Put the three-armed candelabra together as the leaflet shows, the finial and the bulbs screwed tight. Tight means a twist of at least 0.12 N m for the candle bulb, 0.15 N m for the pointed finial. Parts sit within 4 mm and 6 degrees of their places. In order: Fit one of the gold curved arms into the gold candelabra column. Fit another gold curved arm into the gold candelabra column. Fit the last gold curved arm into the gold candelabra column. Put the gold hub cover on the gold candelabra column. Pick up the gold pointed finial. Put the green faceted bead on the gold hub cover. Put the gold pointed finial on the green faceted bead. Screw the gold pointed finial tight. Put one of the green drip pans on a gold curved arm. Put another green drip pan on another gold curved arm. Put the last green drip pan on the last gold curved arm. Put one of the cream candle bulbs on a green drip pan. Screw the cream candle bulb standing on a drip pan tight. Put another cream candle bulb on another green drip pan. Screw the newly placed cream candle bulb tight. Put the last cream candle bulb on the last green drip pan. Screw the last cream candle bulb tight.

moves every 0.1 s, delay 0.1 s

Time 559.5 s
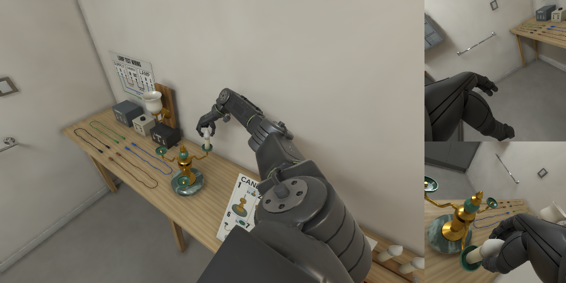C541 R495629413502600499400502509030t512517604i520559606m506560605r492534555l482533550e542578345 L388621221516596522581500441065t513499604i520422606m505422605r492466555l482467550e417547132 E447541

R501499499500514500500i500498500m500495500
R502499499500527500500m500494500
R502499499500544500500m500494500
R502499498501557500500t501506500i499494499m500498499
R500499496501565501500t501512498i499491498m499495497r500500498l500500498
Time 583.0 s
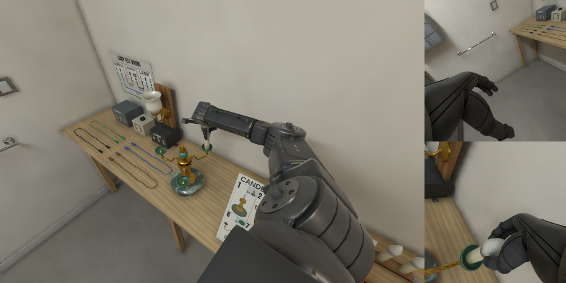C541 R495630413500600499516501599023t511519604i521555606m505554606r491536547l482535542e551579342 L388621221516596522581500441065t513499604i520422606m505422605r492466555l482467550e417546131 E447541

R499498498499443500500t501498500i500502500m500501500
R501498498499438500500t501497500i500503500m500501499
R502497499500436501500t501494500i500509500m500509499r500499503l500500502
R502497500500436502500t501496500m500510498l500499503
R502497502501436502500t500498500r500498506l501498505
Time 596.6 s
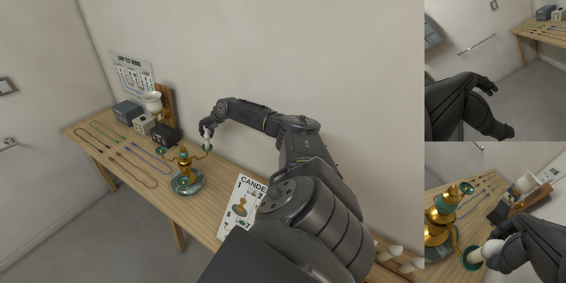C541 R495630413501600499419502559019t507520604i521551606m505553605r492536547l482535543e558572342 L388621221516596522581500441065t513499604i520422606m505422605r492466555l482467550e417546131 E447541

R500497498500509500500
hold
hold
hold
hold
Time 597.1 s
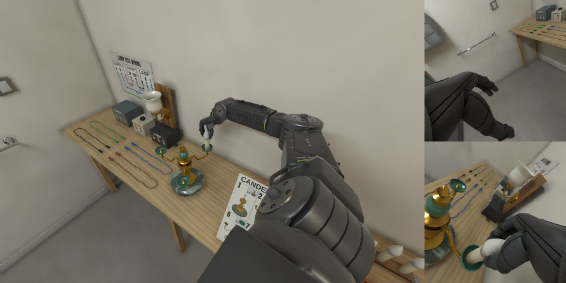C541 R495631412501600499426502568019t511520604i521551606m505552605r492536547l482535543e559572342 L388621221516596522581500441065t513499604i520422606m505422605r492466555l482467550e417546131 E447541

R500496498500512500500
R500496498500522500500
R500496498501528500500
R501496498501526500500
R502496499501519500500t501521493
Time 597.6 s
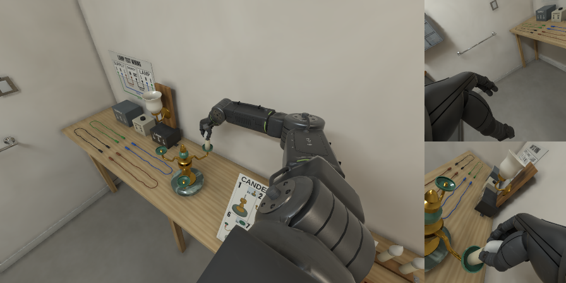C541 R495631412500600499442501582014t523523603i520548605m504552605r492536547l482535543e561571342 L388621221516596522581500441065t513499604i520422606m505422605r492466555l482467550e418546131 E447541

Rt490516495i498491496m500490496
hold
hold
Rm500490495
hold
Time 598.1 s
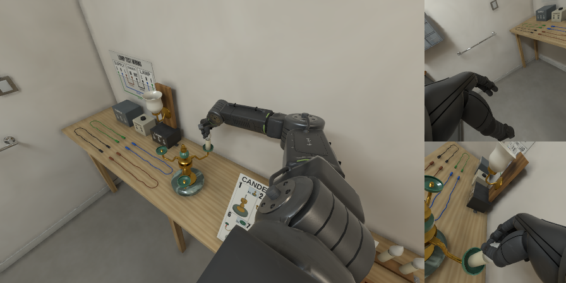C541 R495631412500600499453501588003t525533601i520546604m504552605r492536547l482535543e561571342 L389621221516596522581500441065t513499604i520422606m505422605r492466555l482467550e418546131 E447541

hold
Rt492506498i499495498m500492496
Rt490497501i500504500m501500498r500500502l501498502
Rt489485503i502515501m501510500r500498507l501498505
Rt489482503i500517501m501512500r500499505l501498506
Rt487481503i500515501m500512501
Rt486485501m500506500r500500502l500500502
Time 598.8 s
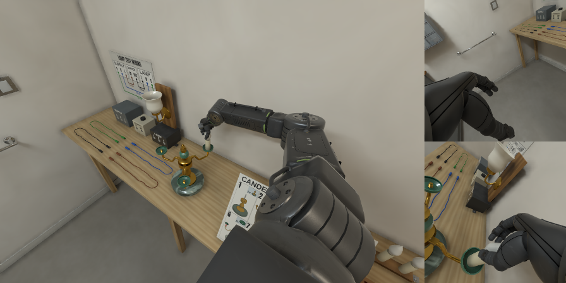C541 R495630413500600499453500588023t523523603i521557605m505559605r492534552l482533547e561571342 L388621221516596522581500441065t513499604i520422606m505422605r492466555l482467550e418546132 E447541

Rt491493500m500502500l500500501
Rt498500500r500500502l500500501
Rt502504500
Rr500500501
hold
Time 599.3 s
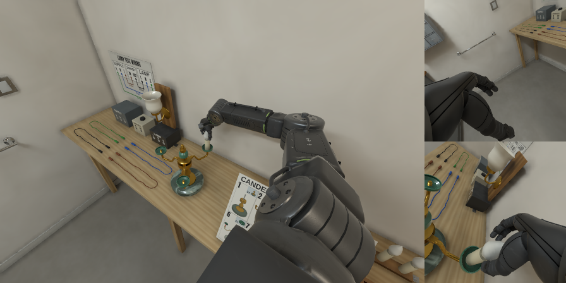C541 R495630413500600499453501588040t511512605i520565605m505565605r492534555l482533550e560571342 L388621221516596522581500441065t513499604i520422606m505422605r492466555l482467550e417547131 E447541

hold
hold
hold
hold
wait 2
R501500499
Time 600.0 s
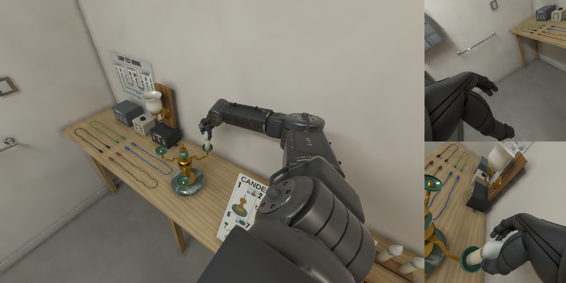C541 R495630413500600499453501588039t512513604i520565605m505565605r492534555l482533550e560571342 L388621221516596522581500441065t513499605i520422606m505422605r492466555l482467550e417546132 E447541

hold
hold
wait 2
R501496498
R502494496
hold
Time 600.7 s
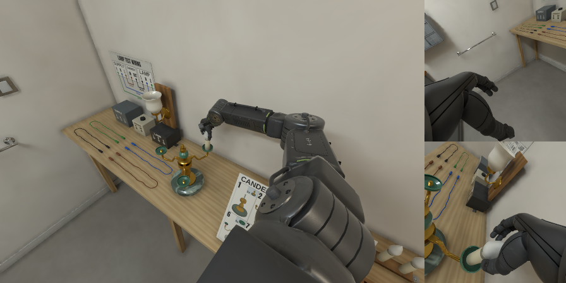C541 R495630413500600499453501588039t512513604i520565605m505565605r492534555l482533550e560571342 L388621221516596522581500441065t513499604i520422606m505422605r492466555l482467550e417546132 E447541

hold
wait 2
Rt500503500i500497500m500497500
Rt500505500i500495500m500495500
Ri500495500
Rt500504500i500494500m500495500
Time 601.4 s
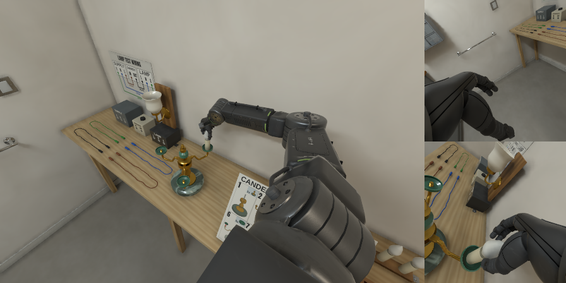C541 R496629412500600499453501588036t512515604i520564605m505564605r492534555l482533550e561570342 L388621221516596522581500441065t513499604i520422606m505422605r492466555l482467550e417546132 E447541

Rt500504500i500494500m500495500
Rt500504500i500494500m500495500
Rt500501500i500499500m500499500
Rt501511497i499495498m500496498r500500499l500500499
Rt502521494i498491497m500491496r500500497l500500498
Rt503528491i498487496m499487495
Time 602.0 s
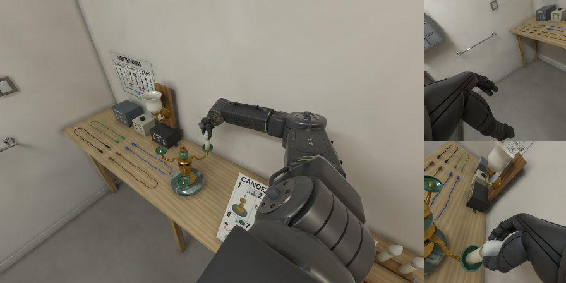C541 R496629412500600499453501588025t513519604i520556605m505558605r492534555l482533550e561570342 L388621221516596522581500441065t513499604i520422606m505422605r492466555l482467550e417546132 E447541

Rt503526491l501500498
Rt503526491i498486496m499487495r500500498l501501498
Rm500487495r500500498
Rr500500498l500500498
hold
Rr500500498l500500498
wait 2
Rt502526490r500501498l500501499
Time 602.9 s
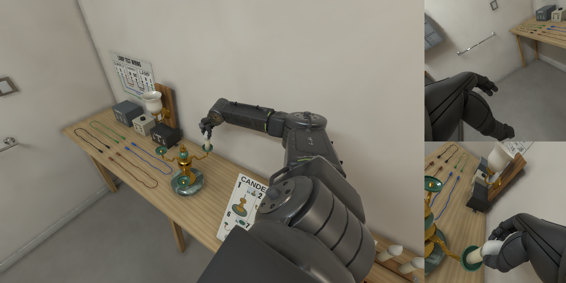C541 R496629412500600499453501588023t513521604i520556605m505557605r492534549l482533545e561570342 L388621221516596522581500441065t513499604i520422606m505422605r492466555l482467550e417546132 E447541

hold
R501500500
hold
Rr499501499l500501499
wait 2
R501500500500506500500
R501500500500512500500
R501500500500516500500
R501499500500517500500
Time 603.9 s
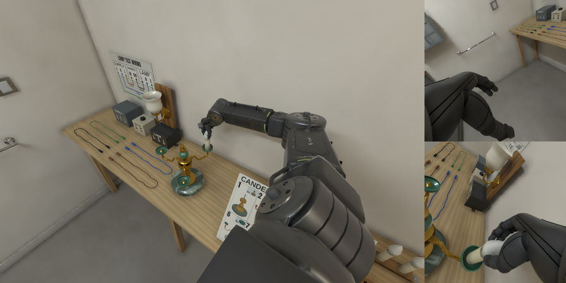C541 R496629412500600499457501591023t511521604i520555605m505557605r491536547l482535543e561570342 L388621221516596522581500441065t513499604i520422606m505422605r492466555l482467550e417547132 E447541

R501499500500513500500
Rt507526491
hold
hold
Rt509527491
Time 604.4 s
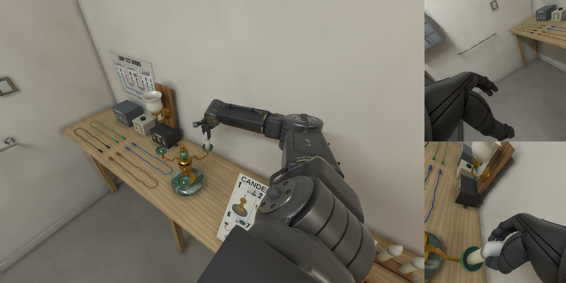C541 R496629412500600499472501596023t508520604i520554605m505557605r491536547l482535543e560572342 L388621221516596522581500441065t513499604i520422606m505422605r492466555l482467550e418546132 E447541

hold
R502500500500503499500t510527491
R502500499500508500500
R502500499500512500500
R502500499500515500500t511527490e493502502
R502500500500513500500
Rt514527491m499486495
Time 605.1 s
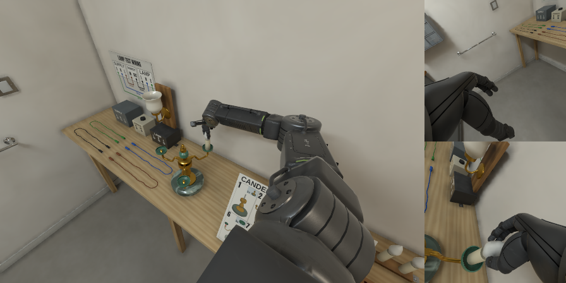C541 R496629412500600499482501598022t507520604i520554605m506558605r491536547l482535543e559572342 L388621221516596522581500441065t513499604i520422606m505422605r492466555l482467550e418546132 E447541

hold
hold
hold
R502500500500507500500
R502500500500513500500t513527490m499485494
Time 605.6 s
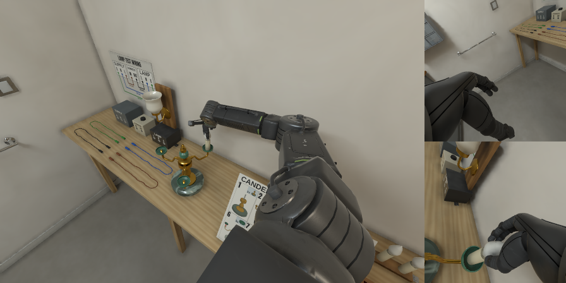C541 R495629412499600499489501599022t509521604i520553605m506558605r491536547l482535543e558573343 L388621221516596522581500441065t513499604i520422606m505422605r492466555l482467550e418547132 E447541

R502500500500517500500
R502500500500518500500
R503501500500514499500
Rt494518493i498489496m498485494
Rt492506498i499491497m499487495
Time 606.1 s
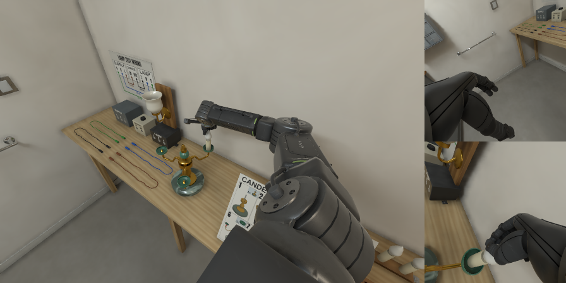C541 R496629412499600499509501600000t523542597i519548603m506553604r491536547l482535543e555575342 L388621221516596522581500441065t513499604i520422606m505422605r492466555l482467550e418546131 E447541

hold
Rt494507498i499491497m499488496
R502499496500500500500i499490496
Rt494508497m499487495
R501497496t496504498i499492497m499490496r500500501
R502492496t493491503i500503500m500500499r500499503l501499503
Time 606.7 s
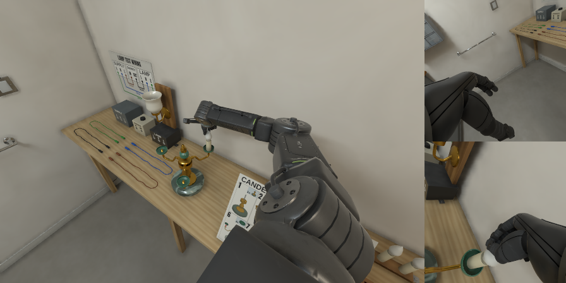C541 R496629412500600499511501599000t522542599i519547604m505551605r491536547l482535543e554575343 L388621221516596522581500441065t513499604i520422606m505422605r492466555l482467550e418546131 E447541

R501487496t491475505i501514501m500512500r501498507l501498505
R501483496t491471505i501515501m500514500r500499505l501498506
R502480497t490471504i500516501m500515501
R502477499t492478501m499508501r500500502l500499502
R501471500t498493500m500503500l500500501
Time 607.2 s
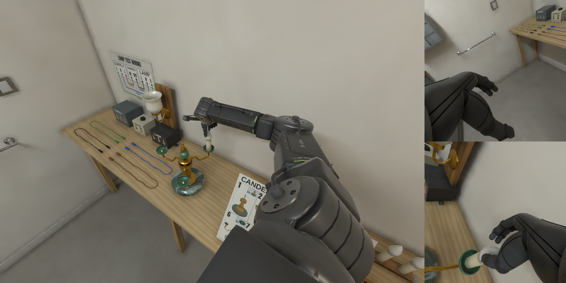C541 R496625412500600499511501599034t514516604i520562605m506564605r491534553l482533549e555574344 L388621221516596522581500441065t513499604i520422606m505422605r492466555l482467550e418546132 E447541

R500466501t500501500r500500502l500500501
R500465500
R500469499t501503500r500500501
R501477498e500490503
hold
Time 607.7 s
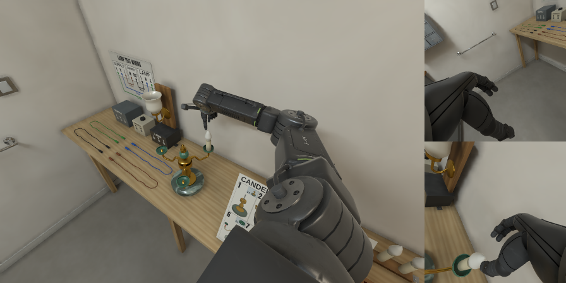C541 R496612412500600499511501599043t512511604i520567605m506567605r492534555l482533550e555570344 L388621221516596522581500441065t513499604i520422606m505422605r492466555l482467550e417547131 E447541

R501494499
hold
hold
hold
hold
R499500497500499501500
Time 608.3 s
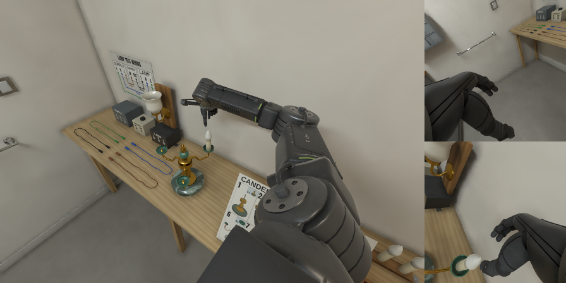C541 R496609412500600499511501599043t512511604i520567605m506567605r492534555l482533550e556568345 L388621221516596522581500441065t513499604i520422606m505422605r492466555l482467550e417546132 E447541

R495501494498496501500
R488504490496492502500e497508499
R481506484494488503500e495514498
R475508478493483505500e496520496
R472509472492479507500e497524494
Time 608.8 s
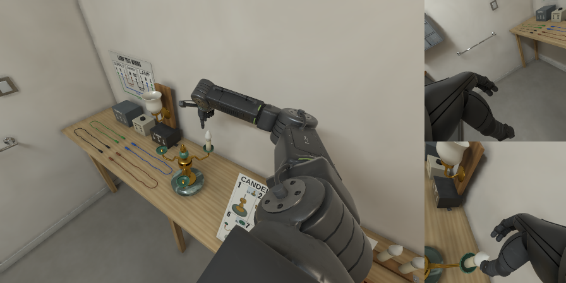C541 R492610410498600496503505600043t512511604i520567605m506567605r492534555l482533550e555569344 L388621221516596522581500441065t513499604i520422606m505422605r492466555l482467550e417546132 E447541

R471509467491476510500e499528491
R474508465491473512500e501532487
R481507464492472514500e504536483
R491505466495472516500e509539478
R504503470498474518500e514541472
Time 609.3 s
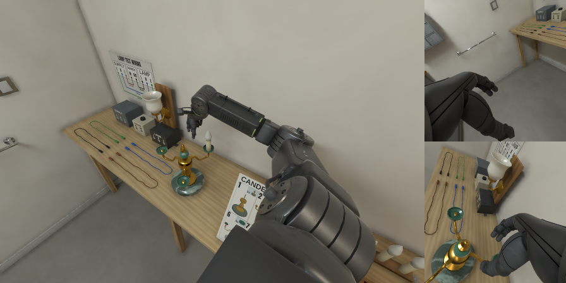C541 R481614397489598482469514594043t512511604i520567605m506567605r492534555l482533550e555581341 L388621221516596522581500441065t513499604i520422606m505422605r492466555l482467550e417546132 E447541

R519500476501477519500e520540466
R536498482506480518500e525538461
R553496488510484516500e530534456
R569494493515489514500
R582491496518493510500
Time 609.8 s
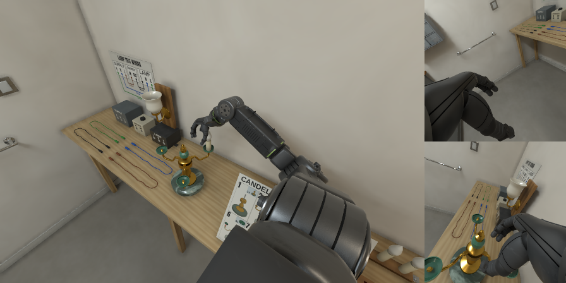C541 R490614387470593480437497578043t512511604i520567605m506567605r492534555l482533550e564596327 L388621221516596522581500441065t513499604i520422606m505422605r492466555l482467550e417546132 E447541

R593487496521497506500e541512446
R599482494524500501500e541504446
R601478492525502497500e541497447
R598474489525503493500e537492450
R591471487523503490500e533488454
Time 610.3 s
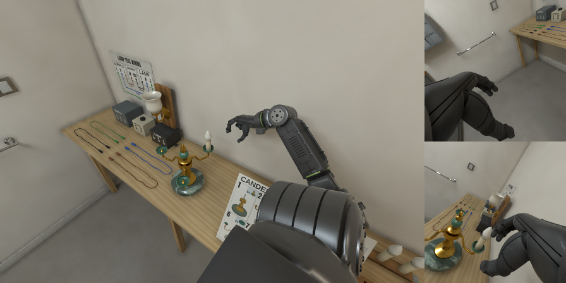C541 R527608387465593508436469571043t512511604i520567605m506567605r492534555l482533550e579602305 L388621221516596522581500441065t513499604i520422606m505422605r492466555l482467550e417547132 E447541

R580469485521504488500e529486459
R567471486518503488500e524485466
R552474487514503489500e519486473
R537480490510502491500e513489481
R522488494506501494500e507493488
